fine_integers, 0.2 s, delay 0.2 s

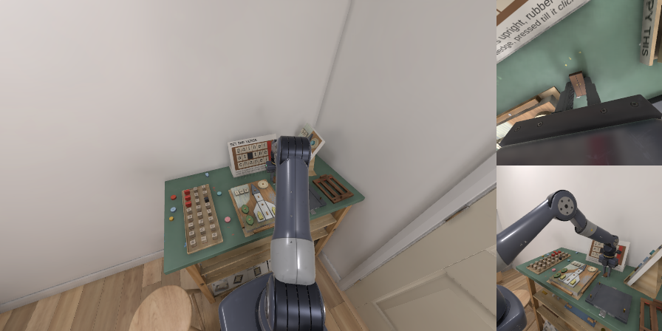R 604 -259 15, 0 0 -100, -21 -98 0, 23. Base. Camera 21 123 702, 71 -26 -65, -35 -94 0
60352,-25855,1469,31228,-3304,-70,2320,0,0,0

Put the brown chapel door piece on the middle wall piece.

59705,-25279,4848,31224,-3373,-79,16,20,-19,0
